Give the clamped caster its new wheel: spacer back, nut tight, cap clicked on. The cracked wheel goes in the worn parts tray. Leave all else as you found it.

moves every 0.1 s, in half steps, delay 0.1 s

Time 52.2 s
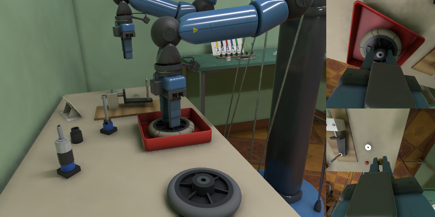C521 R461538499500600500457500590014e538497513 L501569402500600500457500590036e578495415

hold
L500502500500500500518
hold
hold
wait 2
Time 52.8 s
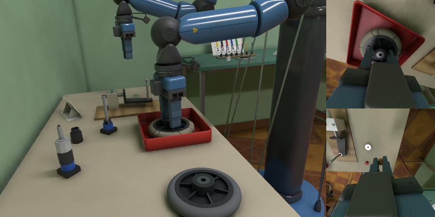C521 R461538499500600500457500590014e538497513 L501569402500600500457500590054e578495415

hold
L502486500
L502460500
L500432498
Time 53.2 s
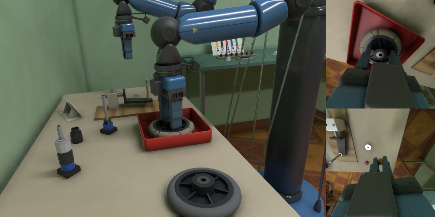C521 R461538499500600500457500590014e538497513 L501567401500600500457500590054e579496415

L500412496
L504412483
L509428461
L512454436
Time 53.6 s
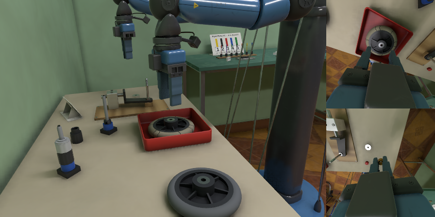C521 R461538499500600500457500590014e538497513 L501549399499600500457500590054e580496414

L516478413
L518492401
L520498399
L522500399
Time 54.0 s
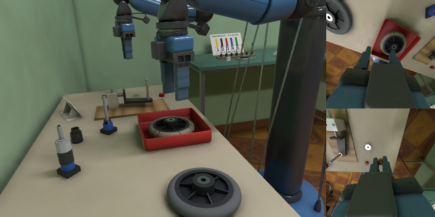C521 R461538499500600500457500590014e538497513 L505544379500600500457500590054e579495408

L520500401
L520498399
L520498399
L520508403
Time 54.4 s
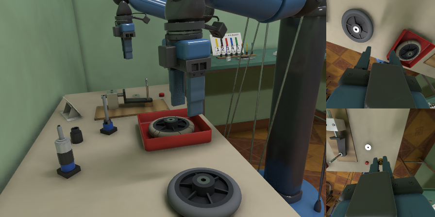C521 R461538499500600500457500590014e538497513 L509544357500600500457500590054e576492399

L519520409
L513534428
L509544457
L504542481
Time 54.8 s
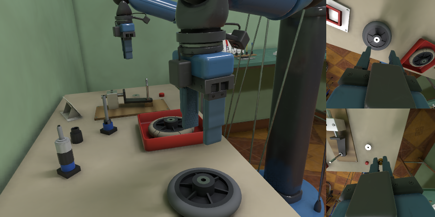C521 R461538499500600500457500590014e538497513 L513550339500600501457500590054e573489390

L501528496
L500516500
L500508502
L500504500
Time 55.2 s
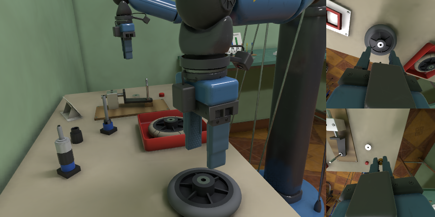C521 R461538499500600500457500590014e538497513 L513556337500600500457500590054e573488390

hold
hold
hold
L500522500
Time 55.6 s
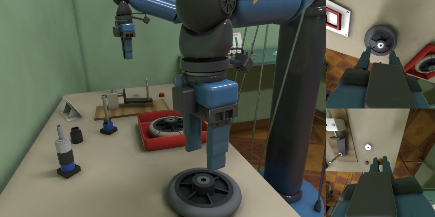C521 R461538499500600500457500590014e538497513 L513557337500600500457500590054e573488390

L500546498
L500552498
L500546498
L500534500
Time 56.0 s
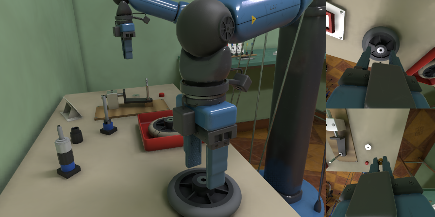C521 R461538499500600500457500590014e538497513 L513566337500600500457500590054e571487388

L500518500
L500506502
hold
hold
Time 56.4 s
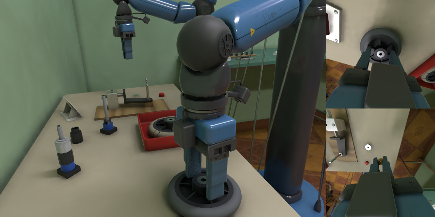C521 R461538499500600500457500590014e538497513 L513570337500600500457500590054e570486387

L500500500500500500460
L500500500500500500460
L500500500500500500460
hold
L500498500500500500460
L500498500500500500463
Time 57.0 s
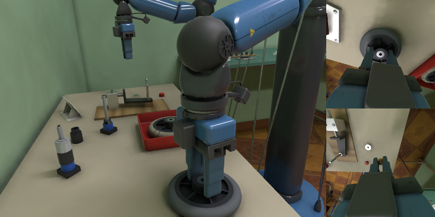C521 R461538499500600500457500590014e538497513 L513570337500600500457500590036e570486387

hold
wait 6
L500496500
hold
hold
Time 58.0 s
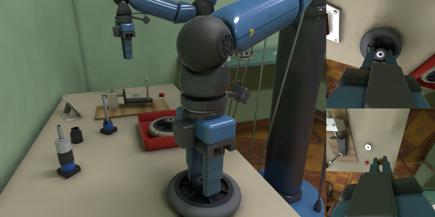C521 R461538499500600500457500590014e538497513 L513570337500600500457500590036e570486387

hold
L502472500
L500442500
L500416500
L500402502
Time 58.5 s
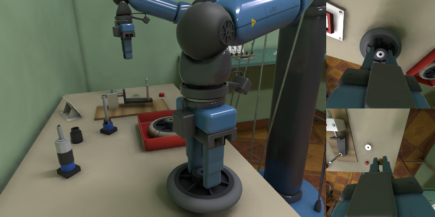C521 R461538499500600500457500590014e538497513 L513561337500600500457500590036e573488389

L499402506
L496414517
L489438540
L482460567
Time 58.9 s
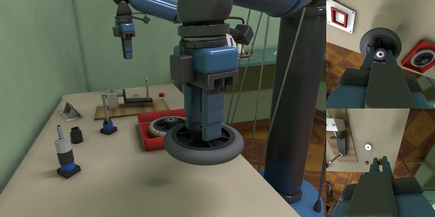C521 R461538499500600500457500590014e538497513 L512542340500600500457500590036e574489392

L477480588
L476492598
L474498600
L474498600
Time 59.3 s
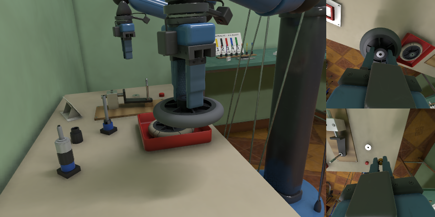C521 R461538499500600500457500590014e538497513 L507538359500600500457501590036e575492401

L474498600
L474498598
L474500600
L474498600
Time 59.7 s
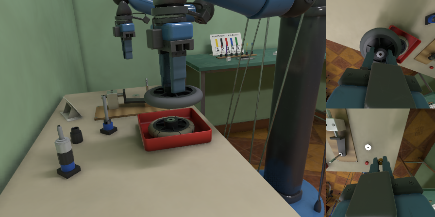C521 R461538499500600500457500590014e538497513 L501538382500600500457500590036e575494409

L474498600
L474498600
L474498600
L474498598
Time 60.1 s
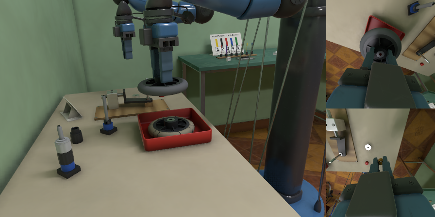C521 R461538499500600500457500590014e538497513 L495538404500600499457501590036e573493416

L474498600
L472498600
L472496600
L474496600
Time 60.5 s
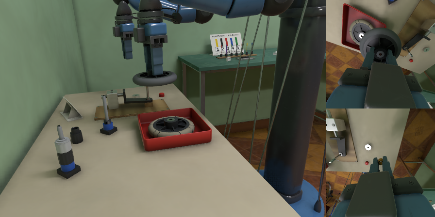C521 R461538499500600500457500590014e538497513 L489538426500600500457500590036e567491423

L474498598
L476502596
L480506579
L485512556
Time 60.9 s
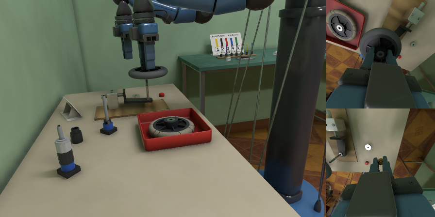C521 R461538499500600500457500590014e538497513 L484539448500600500457500590036e561487431

L494514529
L497512510
L500508500
L502506500
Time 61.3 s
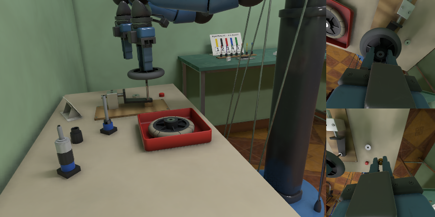C521 R461538499500600500457500590014e538497513 L482542454500600500457500590036e559486433

L502506500
L500506500
L500506500
L500506500
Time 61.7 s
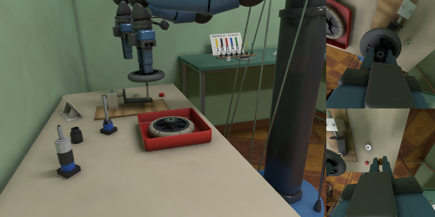C521 R461538499500600500457500590014e538497513 L482544454500600500457500590036e559486433

L502504500
hold
hold
L500498500
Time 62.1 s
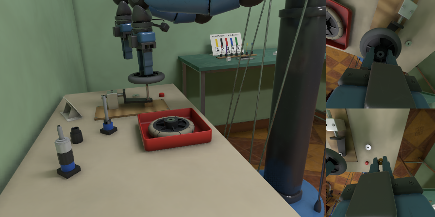C521 R461538499500600500457500590014e538497513 L482545454500600500457500590036e559486433

L500502500
L500516500
L500532500
L500540500
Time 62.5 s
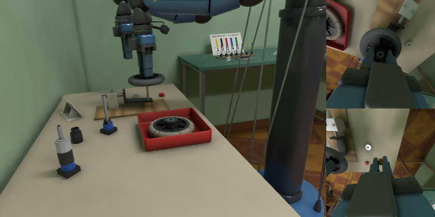C521 R461538499500600500457500590014e538497513 L482549454500600500457500590036e559485433

L500542500
L500540500
L500534500
L500524500
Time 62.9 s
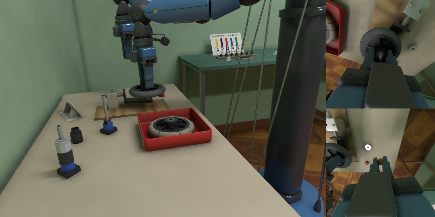C521 R461538499500600500457500590014e538497513 L482558454500600500457500590036e558485433

L500514500
hold
hold
L502500500500500500518
hold
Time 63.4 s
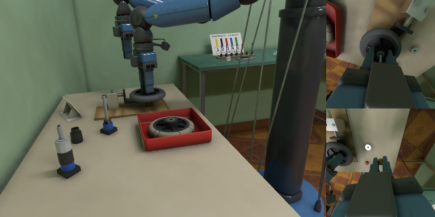C521 R461538499500600500457500590014e538497513 L482560454500600500457500590036e557484433

hold
hold
hold
hold
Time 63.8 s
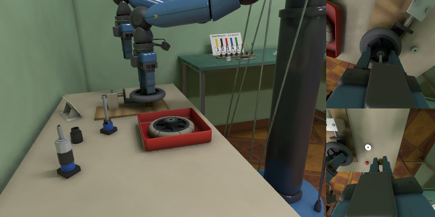C521 R461538499500600500457500590014e538497513 L482561454500600500457500590054e557484433

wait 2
L500494500
L500470500
L500444500
L501424496
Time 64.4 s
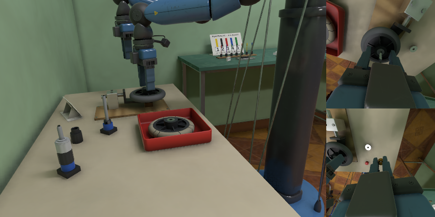C521 R461538499500600500457500590014e538497513 L482554454500600500457500590054e559485433

L506416485
L515434458
R501498496 L526458430
R509500479 L533480409
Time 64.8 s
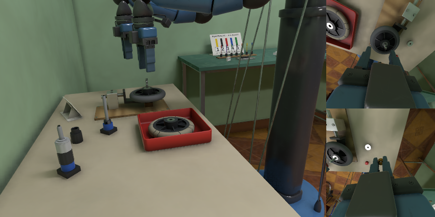C521 R461538499500600500457500591014e538497513 L484540447500600500457500590054e561487430

R521502457500498500500 L534494399
R530504436500494500500 L536500397
R537504421500490500500 L537498395
R538506415500488500500 L538498397
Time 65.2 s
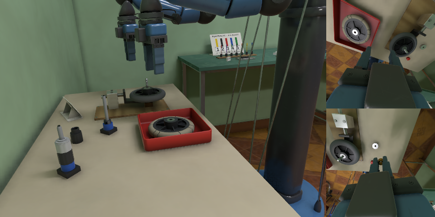C521 R467539486500600500454500589014e541498511 L493539422500600500457499590054e572493420

R540508414498488500500 L536498399
R540508416498486498500 L534498401
R538506417500486498500 L531498408
R536510417500488500500 L522498431
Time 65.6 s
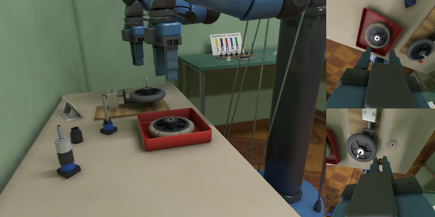C521 R475541469500600500446500584014e543498508 L500538403500600501457499590054e577495416

R535516423498490500500 L515500456
R526524446498492500500 L507500479
R514526468498494500500
R506522485
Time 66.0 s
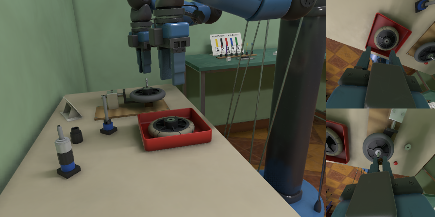C521 R482545455500600500440500580014e544498504 L503538394500600500457500590054e579495413

R502514498500502500500
R500508500500512500500
R500506500500520500500
R500506500500526500500
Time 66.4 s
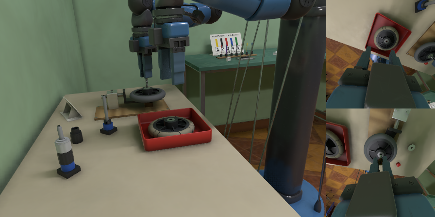C521 R482549454500600500446500584014e544498504 L502538394500600500457500590054e579495413

R500506500500528500500
R500506502500532500500
R500506502500532500500
R500504500500520500500
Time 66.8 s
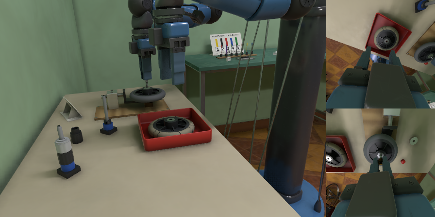C521 R482550454500600500468500595014e544498504 L502538394500600500457500590054e579495413

hold
hold
hold
R500510500
R500524500
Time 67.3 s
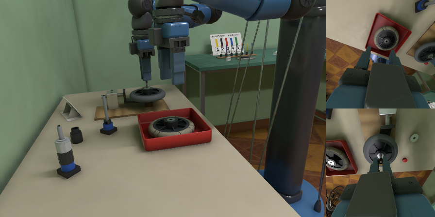C521 R482551454500600500470500595014e544498504 L502538394500600500457500590054e579495413

R502528502
R502524502
R500518500
R500512500
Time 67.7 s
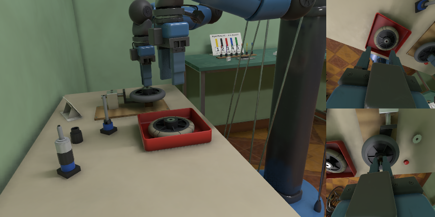C521 R482556454500600500470500595014e544498504 L502538394500600500457500590054e579495413

hold
hold
R500500500500500500517
hold
hold
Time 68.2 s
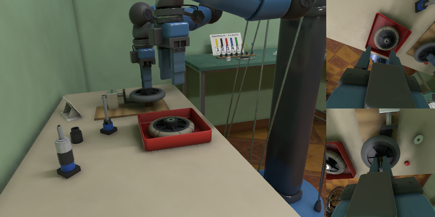C521 R482557454500600500470500595014e544498504 L503538394500600500457500590054e579495413

hold
hold
hold
R500496500500500500514
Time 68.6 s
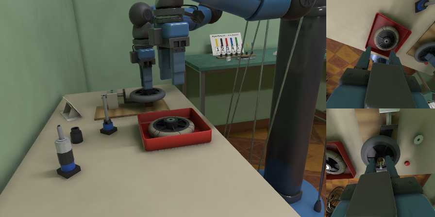C521 R482557454500600500470500595031e544498504 L502538394500600500457500590054e579495413

R500472500500494500500
R500448502500486500500
R496444513500480500500
R488454530500476500500
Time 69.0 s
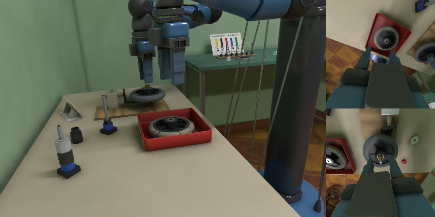C521 R482550454500600500463500593045e544498504 L502538394500600500457500590054e579495413

R473472558500468500500
R462488583500460500500
R457502592500456500500
R457514590500454500500
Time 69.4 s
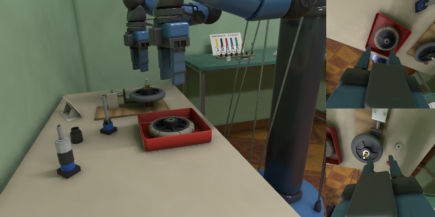C521 R474545471500600499437501577045e544498508 L502538394500600500457500590054e579495413

R463542575502456500500
R473568556502460502500
R484578534500468502500
R494576517500476500500
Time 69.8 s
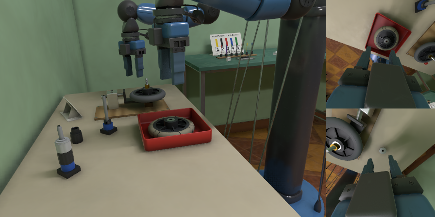C521 R468558484500600499416501555045e543498511 L502538394500600500457500590054e579495413

R499554504502486500500
R498530500
R500516500500500502500
R502508500
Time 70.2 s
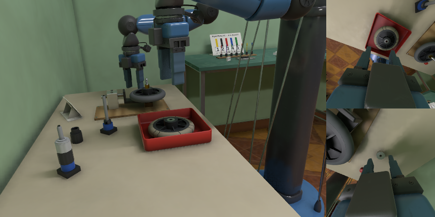C521 R467566485500600500413500550045e542498511 L502538394500600500457500590054e579495413

hold
R500500500
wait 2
R500516500
R500532500
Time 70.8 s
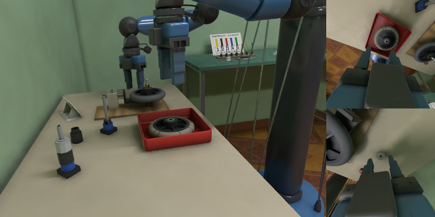C521 R467567485500600500413500550045e542498511 L502538394500600500457500590054e579495413

R500536500
R500530500
R500520500
R500512500
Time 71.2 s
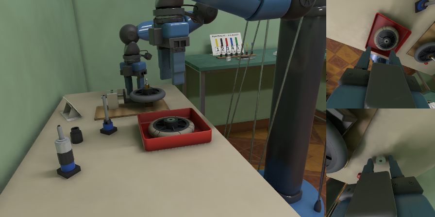C521 R467575485500600500413500550045e541498510 L502538394500600500457500590054e579495413

R500506500
hold
hold
R500498500500500500460
R502500500500500500460
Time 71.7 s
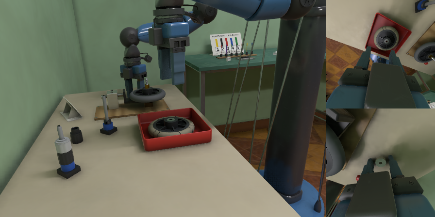C521 R467576485500600500413500550045e540498510 L502538394500600500457500590054e579495413

R502500500500500500460
R500500500500500500464
hold
hold
